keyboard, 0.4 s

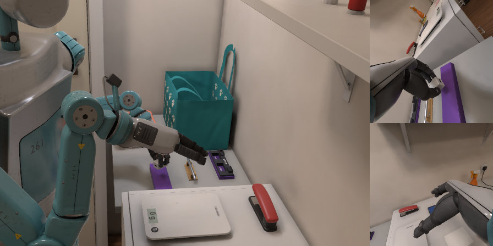R 12 432 750, 39 65 65, 87 -4 -48, 96, tips 15 -12 123, 21 106 124, 4 106 125. L -38 745 1202, 27 96 6, -62 13 77, 23, tips 16 -28 124, 24 -66 125, 7 -65 125. Base. Camera 1530, 3 44 90, 100 -7 0

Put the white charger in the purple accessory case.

L> d75 r2 w54 i1 q19 l5 x15
